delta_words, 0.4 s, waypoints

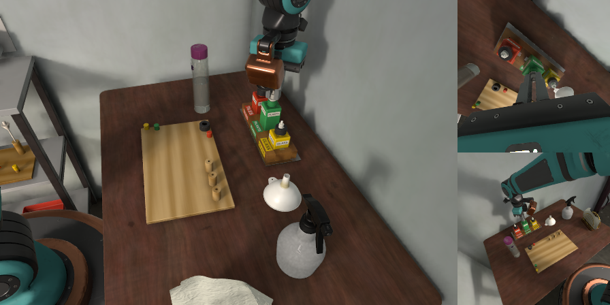R 112 396 606, 3 100 -2, 90 -3 -42, 9. Camera 522, 1 70 72, 100 -2 0

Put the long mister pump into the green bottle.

R down 3 open 40
